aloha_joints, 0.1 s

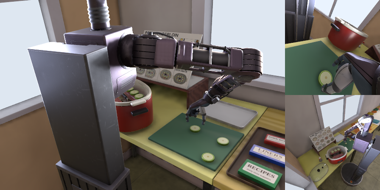R joints 72 64 -112 96 124 -51 -83, 339 -228 58, -21 -2 -98, -9 100 0, 39, tips 13 4 104, 12 75 105, 5 36 63, -8 34 56, -18 33 50. Torso joints 801. Base. Camera -515 -519 628, 75 50 -43, 52 -85 -8
[1.251, 1.110, -1.950, 1.682, 2.168, -0.894, -1.445, 0.48, 0.013, 0.004, 0.104, 0.012, 0.075, 0.105, 0.005, 0.036, 0.063, -0.008, 0.034, 0.056, -0.018, 0.033, 0.050, 0.801, 0.000, 0.000, 0.000]

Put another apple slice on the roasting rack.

[1.191, 1.076, -1.939, 1.619, 2.184, -0.872, -1.497, 0.47, 0.013, 0.005, 0.104, 0.012, 0.073, 0.105, 0.005, 0.036, 0.063, -0.009, 0.034, 0.055, -0.018, 0.033, 0.050, 0.801, 0.000, 0.000, 0.000]
